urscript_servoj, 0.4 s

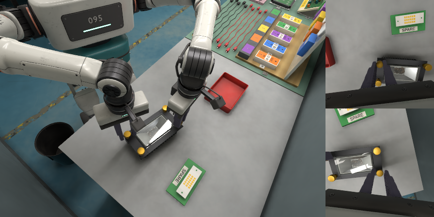R joints 119 15 -115 77 -58 81 60, 509 -72 75, 0 0 -100, -11 -99 0, 30. L joints 115 15 -113 66 -61 86 66, 554 101 76, 0 0 -100, 36 -93 0, 21. Torso joints 202. Base. Camera 763 -142 613, -43 34 -84, 53 85 7
servoj([2.0840, 0.2576, -2.0149, 1.3495, -1.0122, 1.4190, 1.0439]) # right
rq_move(195) # right
servoj([2.0034, 0.2551, -1.9788, 1.1467, -1.0694, 1.4949, 1.1593]) # left
rq_move(213) # left
set_torso([0.202])
set_base([0.000, 0.000, 0.0000])

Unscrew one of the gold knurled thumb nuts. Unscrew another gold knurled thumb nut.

servoj([2.1685, 0.2156, -2.1511, 1.3570, -0.8896, 1.3370, 1.9537]) # right
servoj([2.0645, 0.2258, -2.0988, 1.1465, -0.9598, 1.4364, 2.0814]) # left
rq_move(255) # left
